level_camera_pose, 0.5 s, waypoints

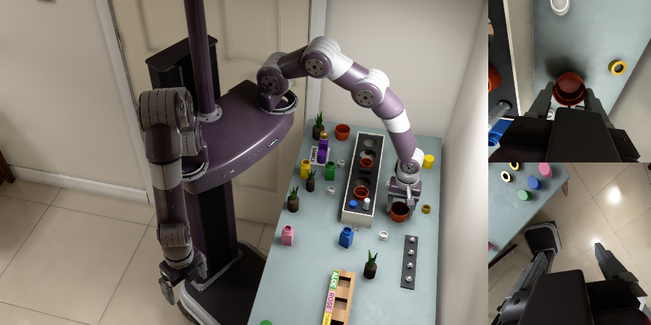R -201 1156 718, 0 100 0, -71 0 -70, 94. L 449 1358 1115, 1 100 0, 96 -1 -28, 60. Base. Camera 2210, -3 71 71, 100 5 0
R450789430500600500429500430094 L612840529501600500596499472060 B500500500

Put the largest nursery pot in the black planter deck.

L611815533501600500596499472057
